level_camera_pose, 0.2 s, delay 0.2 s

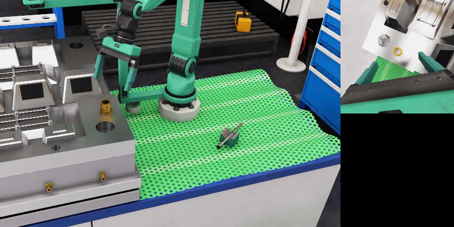R -141 618 1036, -24 90 -36, -83 0 56, 110. Camera 950, 3 58 82, 100 -6 0
R465654509476590464417500556110

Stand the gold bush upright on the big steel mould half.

R468646514472587459417500556110
